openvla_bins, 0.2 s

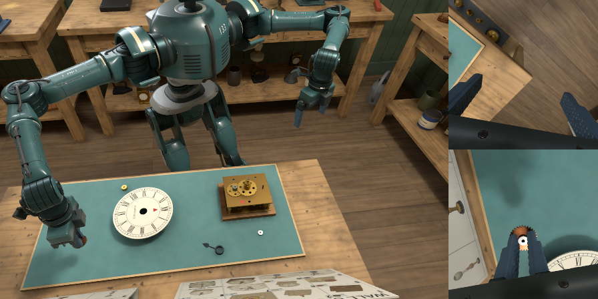R -386 237 772, -2 68 73, -25 -71 66, 13. L 288 -111 985, -1 68 73, 81 -42 40, 110. Base. Camera 1632, 1 -68 -73

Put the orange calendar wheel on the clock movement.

163 112 131 128 128 128 0 128 128 128 128 128 128 255 128 128 128
